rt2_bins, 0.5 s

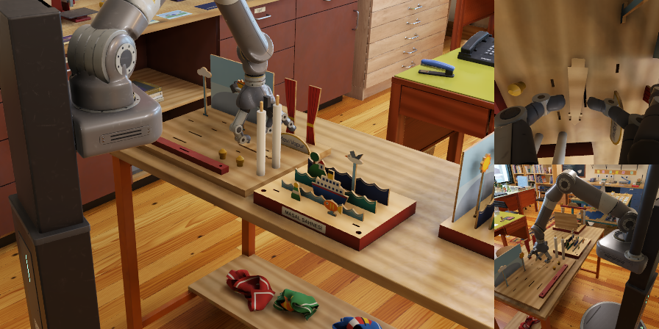R 583 230 56, 0 0 -100, 99 15 0, 36, tips 0 -31 158, 30 125 157, 0 28 160, -30 125 157. Base. Camera -412 -1423 917, 45 77 -44, 86 -50 0

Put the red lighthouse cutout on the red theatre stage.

0 127 127 115 129 129 128 195 128 128 128 128 128 128 128 128 128 128 128 128 128 128 128
